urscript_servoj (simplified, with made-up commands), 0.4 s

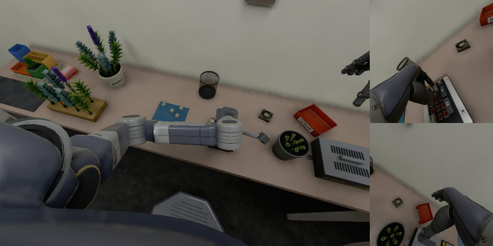R joints 59 81 -52 98 65 -96 25, 517 -314 1164, 0 0 -100, 100 0 0, 96, tips 15 -12 123, 21 106 124, 4 106 125, -13 107 122, -28 104 102. L joints 7 43 -80 97 -2 -93 76, 458 -47 911, 16 1 -99, -99 -2 -16, 3, tips 15 -34 125, 16 -60 126, 6 -44 69, -10 -41 62, -21 -40 56. Torso joints 622. Base. Head 17 59. Camera 99 19 1468, 49 16 -86, 30 -95 0
right: servoj([1.0353, 1.4099, -0.8997, 1.7034, 1.1346, -1.6814, 0.4406])
right: rq_move(0)
right: set_thumb([0.015, -0.012, 0.123])
right: set_index([0.021, 0.106, 0.124])
right: set_middle([0.004, 0.106, 0.125])
right: set_ring([-0.013, 0.107, 0.122])
right: set_little([-0.028, 0.104, 0.102])
left: servoj([0.1234, 0.7532, -1.4024, 1.7013, -0.0395, -1.6217, 1.3249])
left: rq_move(246)
left: set_thumb([0.015, -0.034, 0.125])
left: set_index([0.016, -0.060, 0.126])
left: set_middle([0.006, -0.044, 0.069])
left: set_ring([-0.010, -0.041, 0.062])
left: set_little([-0.021, -0.040, 0.056])
set_torso([0.622])
set_base([0.000, 0.000, 0.0000])
set_head([0.3026, 1.0262])

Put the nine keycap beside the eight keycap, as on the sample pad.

left: servoj([0.1165, 0.7358, -1.4068, 1.6806, -0.0613, -1.6223, 1.3498])
left: rq_move(255)
left: set_thumb([0.015, -0.038, 0.123])
left: set_index([0.016, -0.055, 0.125])
left: set_middle([0.006, -0.044, 0.070])
left: set_ring([-0.010, -0.041, 0.061])
left: set_little([-0.021, -0.040, 0.055])
set_base([0.000, 0.000, -0.0002])
set_head([0.3020, 1.0251])
